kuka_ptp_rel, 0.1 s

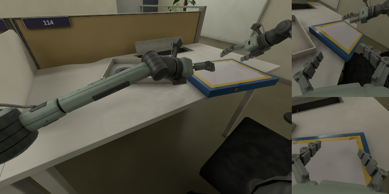R joints 89 98 -82 72 -81 50 1, 519 -776 80, 72 -18 -67, -42 -89 -21, 116. L joints 75 -12 -78 86 -131 39 60, 450 -430 97, 20 -90 -38, -76 -39 53, 116. Torso joints 193. Camera 144 -42 318, 71 -39 -59, -48 -88 0

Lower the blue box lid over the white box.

R: PTP_REL {A1 0.31, A2 -1.75, A3 -0.48, A4 -6.52, A5 5.70, A6 1.64, A7 -8.92}
L: PTP_REL {A1 -0.42, A2 -1.25, A3 -1.06, A4 -2.87, A5 3.64, A6 -4.79, A7 -4.33}
L: GRIP(116.0)
